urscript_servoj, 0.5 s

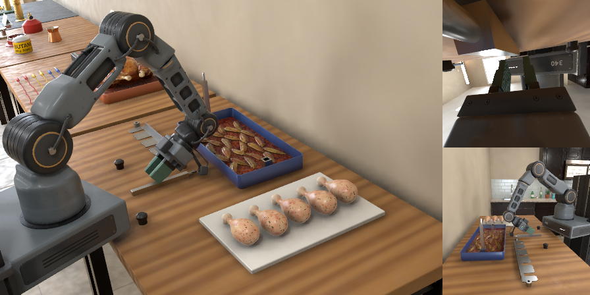R joints 3 51 102 12 81 6, 361 24 41, -78 25 -57, -30 -95 0, 26. Torso joints 579. Base. Camera -411 -1056 734, 62 65 -44, 69 -72 -10
servoj([0.0519, 0.8901, 1.7860, 0.2128, 1.4198, 0.1122])
rq_move(186)
set_torso([0.579])
set_base([0.000, 0.000, 0.0000])

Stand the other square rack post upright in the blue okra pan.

servoj([0.0504, 0.9320, 1.7791, 0.2159, 1.3812, 0.1061])
rq_move(255)
set_base([0.000, 0.000, -0.0004])
